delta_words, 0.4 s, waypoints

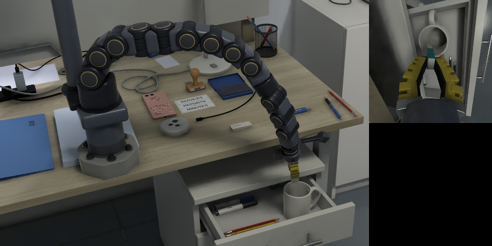R 234 986 1344, 15 94 29, 8 28 -96, 10. Camera 1170, -4 52 85, 100 7 0

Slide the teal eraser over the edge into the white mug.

R right 10 down 46 away 11 close 1
